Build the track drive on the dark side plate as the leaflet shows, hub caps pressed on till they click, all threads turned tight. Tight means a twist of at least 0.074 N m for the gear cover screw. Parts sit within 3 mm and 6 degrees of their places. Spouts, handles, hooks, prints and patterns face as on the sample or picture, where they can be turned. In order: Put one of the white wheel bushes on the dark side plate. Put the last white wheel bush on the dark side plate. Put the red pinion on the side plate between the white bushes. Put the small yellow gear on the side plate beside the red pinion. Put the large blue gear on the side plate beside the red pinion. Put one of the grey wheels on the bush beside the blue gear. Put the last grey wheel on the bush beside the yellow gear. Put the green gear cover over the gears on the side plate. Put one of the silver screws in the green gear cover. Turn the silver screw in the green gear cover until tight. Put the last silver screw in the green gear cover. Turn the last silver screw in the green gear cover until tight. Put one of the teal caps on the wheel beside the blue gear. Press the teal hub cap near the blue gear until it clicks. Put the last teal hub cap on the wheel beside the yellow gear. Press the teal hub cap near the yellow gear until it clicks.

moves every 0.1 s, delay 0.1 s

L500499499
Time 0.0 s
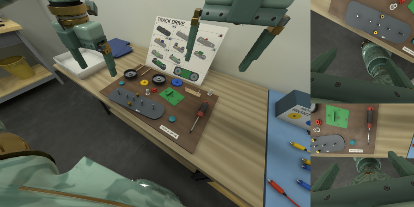C551 R535531307500600501593500463110e588490260 L454548324501600500593499464110e388514301

B500503499
R500499499 B502510496
R499499499 L499500500 B504519491
B505529487
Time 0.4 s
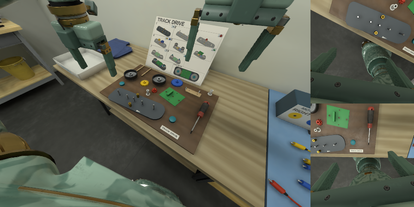C551 R535531307500600501593500463110e588490260 L454548324500600500593500464110e388514301

B507538483
B509546480
B510552477
B511557474
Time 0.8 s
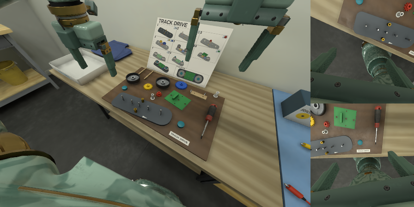C551 R535531307500600501593500463110e590490260 L454548324500600500593499464110e390514299

B512560473
B512562472
B512562473
B512560473
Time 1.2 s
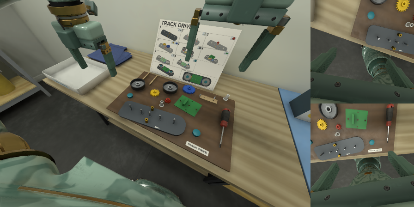C551 R535531307500600501593500463110e591490259 L454548324501600499593499464110e390514299

B511557475
B510552477
B508545480
B507537483
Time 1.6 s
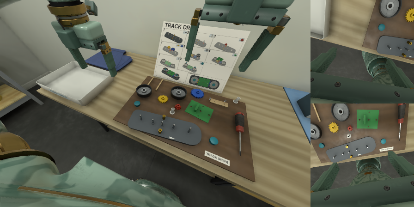C551 R535531307500600500593500463110e590490259 L454548324501600499593499464110e390514299

B505529487
B503519492
B501509496
hold
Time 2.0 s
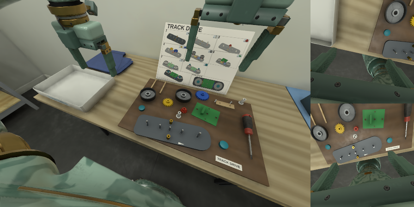C551 R535531307500600500593500463110e589490260 L454549324501600499593499464110e389514301

hold
hold
hold
hold
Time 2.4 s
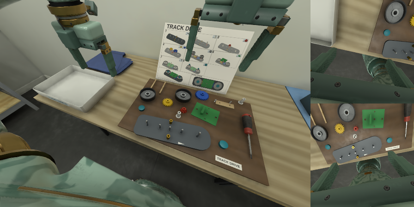C551 R535531307500600501593500463110e588490260 L454548324501600499593499464110e388514301

hold
R499510500500500500460
R497523502500500500460
R495540505500500500460
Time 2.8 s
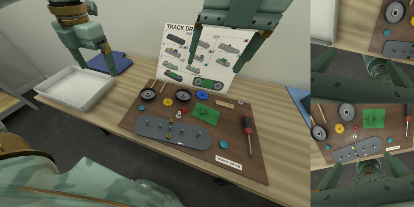C551 R535534308500600501593500463077e589491261 L454548324501600500593499464110e388514302

R493552507500500500460
R492561508500500500464
R491565507
R491566507
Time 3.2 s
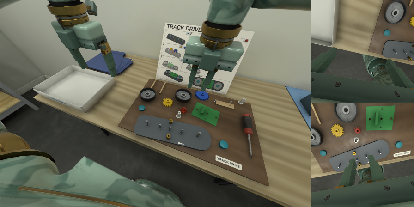C551 R532557311501600500593499463028e590502267 L454548324501600500593499464110e388514301

R491565507501500501500
R493558506
R494549505
R496534504
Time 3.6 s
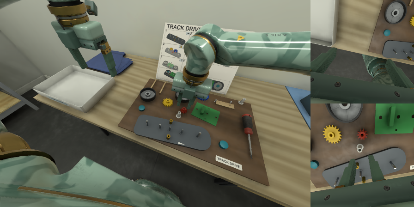C551 R529583314500600500593500463028e589517274 L454548324501600499593499464110e388514301

R497522502
R499510500
hold
R500499500
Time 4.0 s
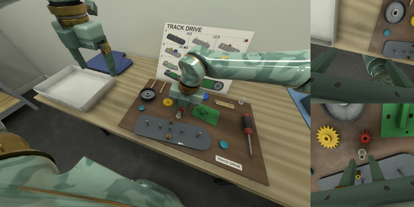C551 R528591315500600501593500463028e588523276 L454548324501600500593499464110e388514301

R500499500
R500500500
R500503500
R500508501
R500512501
R501513500
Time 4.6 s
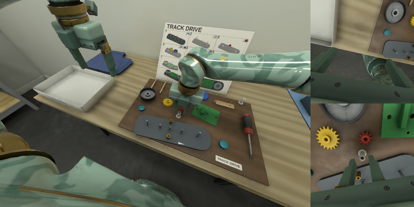C551 R528592315500600501593500463028e588524276 L454548324501600499593499464110e388514301

R501510500
R500506499
R499503499
hold
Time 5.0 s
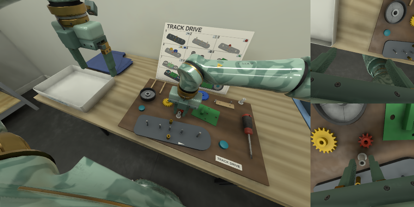C551 R528597315500600501593500463028e587527277 L454548324501600499593499464110e388514301

R500500500
R500500500500500500471
hold
hold
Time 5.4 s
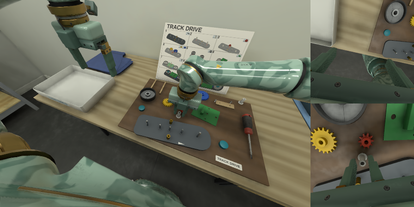C551 R528597315500600501593500463013e587527277 L454548324501600499593499464110e388514301

hold
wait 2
R501490498
R502479496
R506465489e510481492
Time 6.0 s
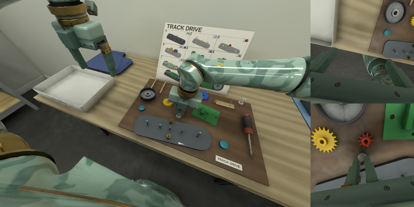C551 R528595315500600501593500463013e588527277 L454548324501600499593499464110e388514301

R511459480e518477486
R520467466500500499500e529480479
R527482454
R527495453
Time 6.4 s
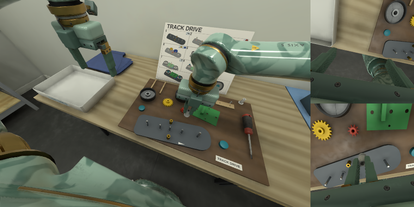C551 R534581305500600502593500463013e595518271 L454548324501600499593499464110e388514301

R523502461
R515507473
R508508484
R504506493
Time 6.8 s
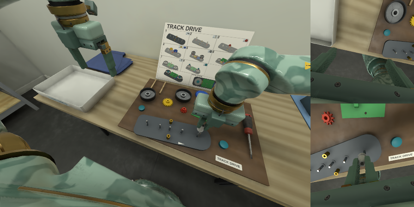C551 R542582291501600501593500463013e607517262 L454548324501600499593499464110e388514301

hold
hold
hold
R499502499
R500505499
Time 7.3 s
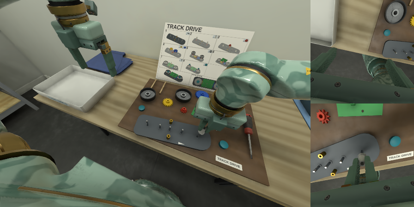C551 R543583290501600501593500463012e608518261 L454548324501600499593499464110e388514301

R500505500
R500504500
R499505500
R500506499
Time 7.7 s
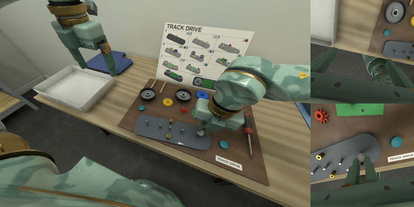C551 R543586290501600501593500463012e608519262 L454548324501600499593499464110e388514301

R500508499
R500510499
R500511499
R500511500
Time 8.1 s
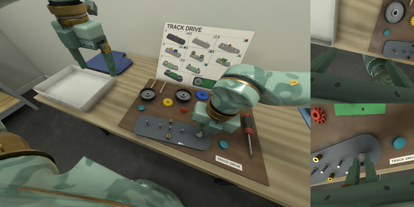C551 R543590290501600501593500463012e608521262 L454548324501600499593499464110e388514301

R500511500
R500511499
R500508499
R500504499
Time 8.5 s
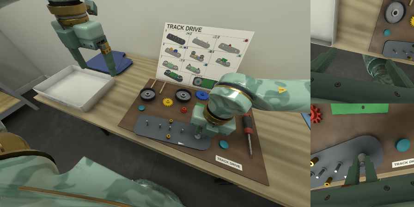C551 R543594290501600501593500463012e608524263 L454548324501600499593499464110e388514301

hold
R500500500
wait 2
R500500500500500500510
hold
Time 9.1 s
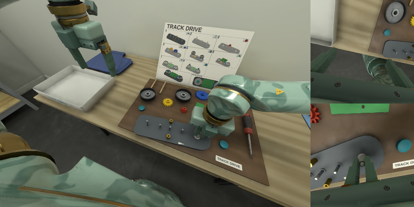C551 R543595290501600501593500463012e608525263 L454548324501600500593499464110e388514301

hold
R500499499
R500495499
R500486499
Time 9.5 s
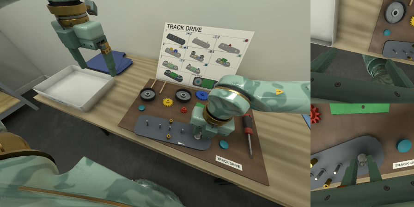C551 R543595290501600501593500463022e608525263 L454548324501600499593499464110e388514301

R500473500
R501460500500502500500
R512461508500504500505
R531476520500505500500
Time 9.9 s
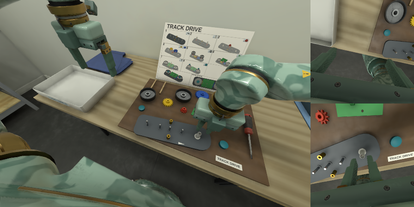C551 R543582290501600501592500461022e608519261 L454548324501600499593499464110e388514301

R546490530500506500500
R552497534500506500500
R553499534500506500500
R552499533500506500500
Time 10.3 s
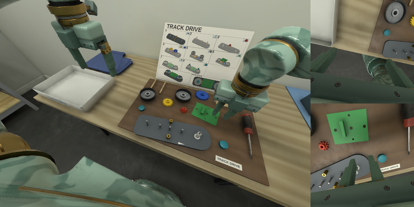C551 R562578302500600501589501454027e614516254 L454548324501600499593499464110e388514301

R552500534500506499500
R552501534500506499500
R551502534501506499500
R552503534501506499500
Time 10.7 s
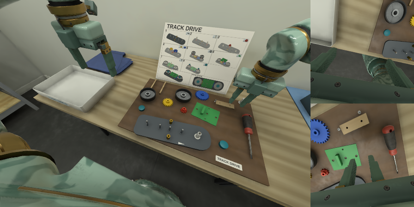C551 R583578316499600500584501446027e616517252 L454548324501600500593499464110e388514301

R551507534501506499500
R550512533500506499500
R543518528500506499500
R533523521500506499500
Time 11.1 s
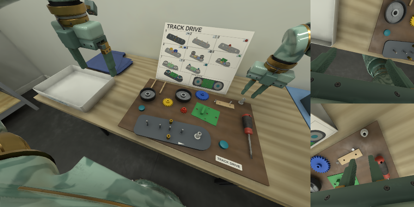C551 R604581330499600500579501439027e613520257 L454548324501600500593499464110e388514301

R521524513501505499500
R510521507501504499500
R503513503
R500506501500501499500
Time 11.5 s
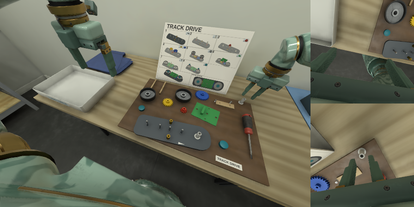C551 R612590335499600500575501434027e609527262 L454548324501600500593499464110e388514301

hold
hold
hold
R500503499
R500508499501500500500
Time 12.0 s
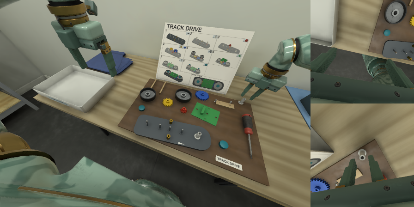C551 R612591335500600500575500434027e608528263 L454548324501600499593499464110e388514301

R500512500
R500512500
R500509500
R500506499
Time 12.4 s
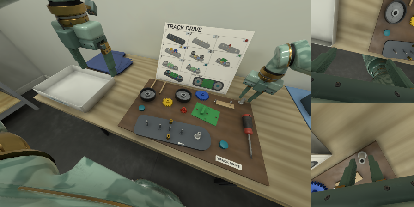C551 R612595335500600501575501434027e609530263 L454548324501600499593499464110e388514301

R500503499
R500502499
hold
R500500500500500500472
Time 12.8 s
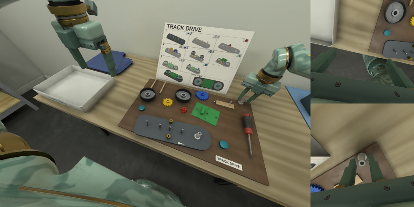C551 R612597335500600501575501434027e609531263 L454548324501600499593499464110e388514301

R500499500
hold
hold
hold
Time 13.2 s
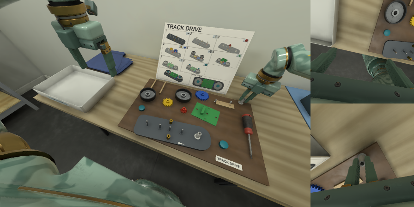C551 R612597335500600501575501434013e609531263 L454548324501600499593499464110e388514301

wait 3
R500499499
hold
hold
R499499499
hold
R500497499
R499490499
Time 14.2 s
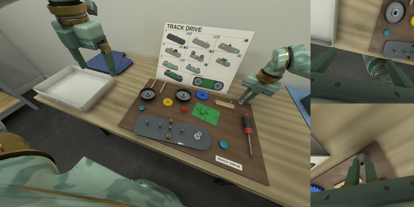C551 R612597335500600501575501434013e609531263 L454548324501600499593499464110e388514301

R495481498
R484471495
R470465492
R456469487
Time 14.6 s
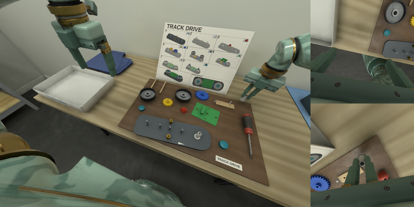C551 R607588334500600502575501434013e610527261 L454548324501600499593499464110e388514301

R447478484
R441487483
R439493483
R438497482
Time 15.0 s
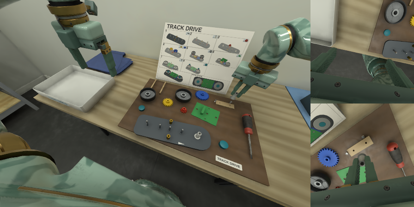C551 R585580328501600501575500434013e610519259 L454548324501600499593499464110e388514301

R438499482
R438499482
R438500482
R438500482
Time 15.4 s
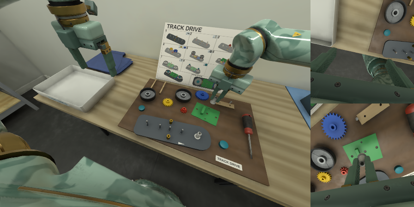C551 R560579321501600501575500434013e606517263 L454548324501600499593499464110e388514301

R438500483e474504520
R439500483
R439500483
R438500482
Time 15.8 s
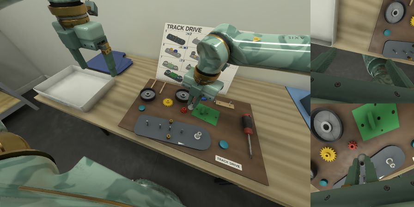C551 R535580314501600501575500433013e595518271 L454549324501600499593499464110e388514302

R438500482
R440501482
R442501483
R449503485
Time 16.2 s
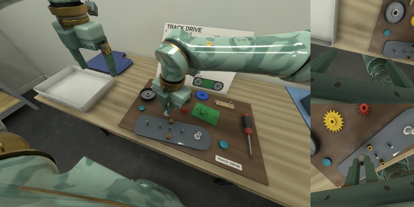C551 R509581307501600501575500434013e578519279 L454549324501600499593499464110e388514302

R458504488
R471506492
R482506495
R492504498
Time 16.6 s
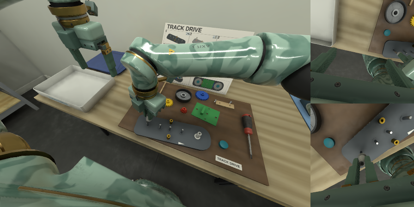C551 R494583302501600501575500434013e563520282 L454549324501600499593499464110e388514302

R498501499
hold
hold
R501502500
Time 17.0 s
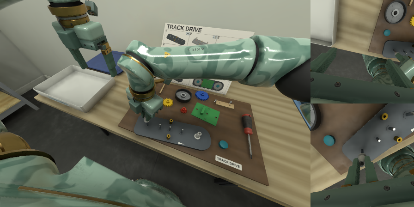C551 R492584302500600501575501434013e561521283 L454549324501600499593499464110e388514302

R501504500500500499500
R501505500
R500505499
R500505499
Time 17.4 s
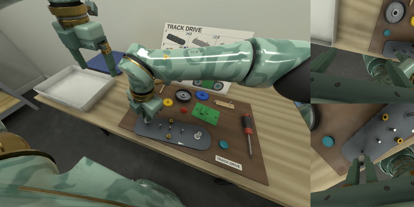C551 R493585302501600501575500434013e561522283 L454549324501600499593499464110e388514301

R500506499
R500508499
R500510499
R500511499
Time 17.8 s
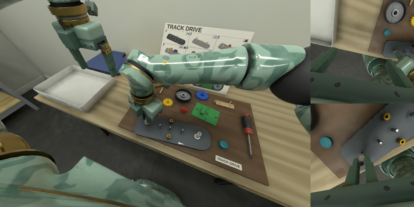C551 R493588302501600501575500434013e561523283 L454549324501600499593499464110e388514301

R500511499e500511502
R500511499
R500510499
R500507500
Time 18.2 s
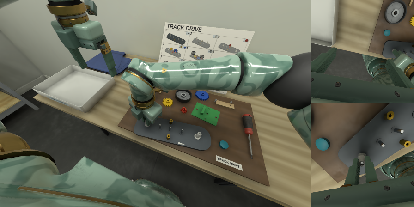C551 R493593302501600501575500434013e561527283 L454548324501600499593499464110e388514301

R500504500
R500502500
hold
hold
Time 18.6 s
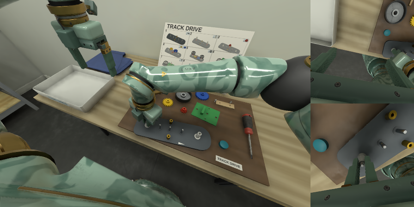C551 R493595302501600501575500434013e561528284 L454548324501600499593499464110e388514301

R500499499500500500510
hold
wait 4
R500498500
R500490500
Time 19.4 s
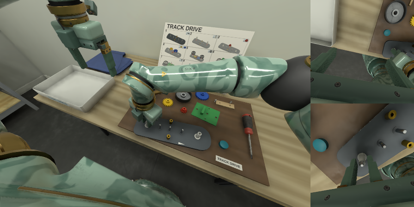C551 R493595302501600501575500434023e561528284 L454548324501600499593499464110e388514301

R501479500
R505466501
R512460505500500500509
R530470514
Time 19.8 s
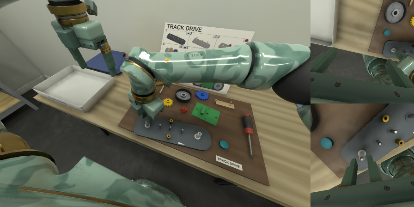C551 R494584303501600501575500434023e562523283 L454548324501600499593499464110e388514301

R548486523
R559497527
R560501528
R557509527
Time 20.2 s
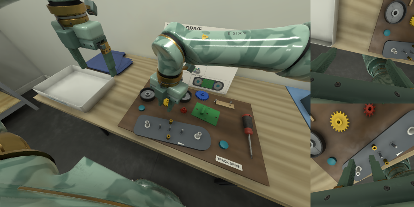C551 R514579312500600501575500434032e575517279 L454548324501600499593499464110e388514301

R552517525
R540527519
R527532512e514522498
R513528506
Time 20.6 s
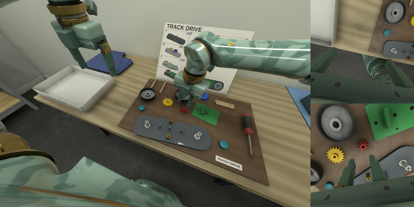C551 R533587321500600501575500434032e587521276 L454548324501600499593499464110e388514301

R504519502
R501509500
R500503499500500500500
hold
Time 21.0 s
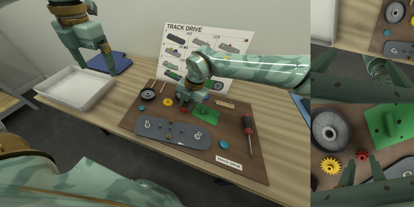C551 R536594322501600501575500434032e589527276 L454548324501600499593499464110e388514301

hold
R499506500
R499512500
R500511499
R500506499
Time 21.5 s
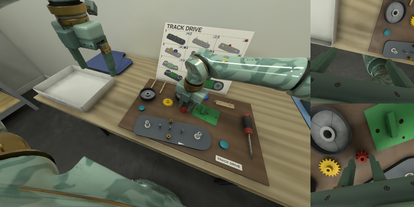C551 R535597323501600501575500434032e589529276 L454548324501600499593499464110e388514301

R500503499
hold
R500500500500500501500
R500500500500500501468
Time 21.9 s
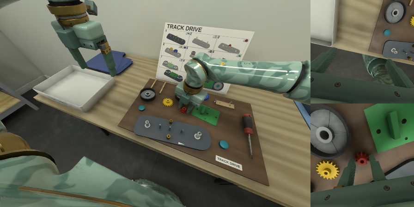C551 R535599323501600501575500434032e589530277 L454548324501600499593499464110e388514301

hold
hold
R500499499
hold
hold
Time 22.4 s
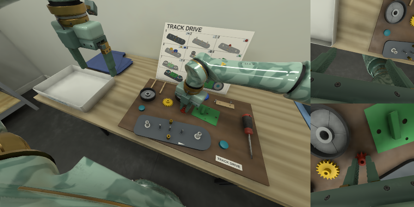C551 R535599322500600501575500434016e589530276 L454548324501600499593499464110e388514301

hold
R499490499
R497478496
R490467487
R482463475
